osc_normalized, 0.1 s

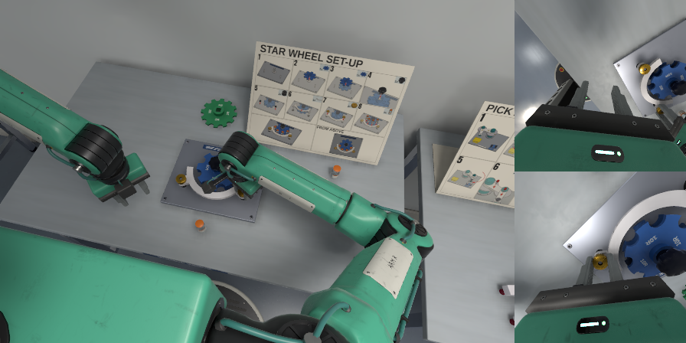R 454 -90 50, 0 0 -100, 51 86 0, 26. L 346 150 147, 1 0 -100, 73 -68 0, 45. Base. Camera 116 -201 825, 46 10 -88, 22 -98 1

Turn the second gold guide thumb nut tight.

[0.000, 0.000, 0.000, 0.001, -0.003, -0.351, 0.99, 0.000, 0.000, 0.000, 0.000, 0.000, 0.000, 0.18, 0.000, 0.000, 0.000]
